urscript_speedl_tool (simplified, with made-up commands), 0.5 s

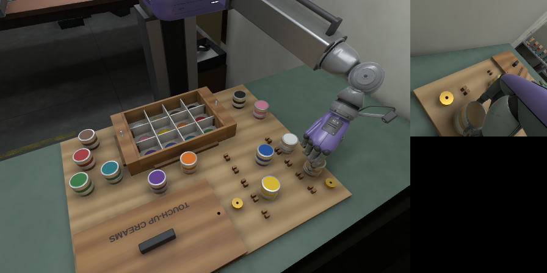R 301 523 369, 0 100 0, -71 0 -70, 23, tips 15 17 122, 15 76 123, 6 35 85, -8 31 77, -18 32 69. Base. Camera 1384, 0 75 66, 100 0 0

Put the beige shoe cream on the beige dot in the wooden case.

speedl(in_tool([0.000, 0.001, -0.043, 0.00, 0.00, 0.00]), a=5)
rq_move(238)
set_thumb([0.001, 0.014, -0.003])
set_index([0.001, -0.015, -0.003])
set_middle([0.000, -0.004, -0.011])
set_ring([0.000, -0.003, -0.010])
set_little([0.002, -0.004, -0.012])
set_base([0.000, 0.000, 0.000])
